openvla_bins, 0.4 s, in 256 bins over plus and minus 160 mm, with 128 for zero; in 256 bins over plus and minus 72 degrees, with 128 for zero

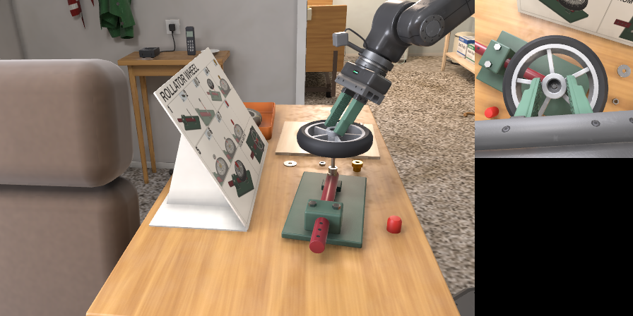R 196 -65 876, -47 85 23, -25 -38 89, 33. Camera 457, -4 -91 -41

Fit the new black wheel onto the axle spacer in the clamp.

129 130 128 128 128 128 54
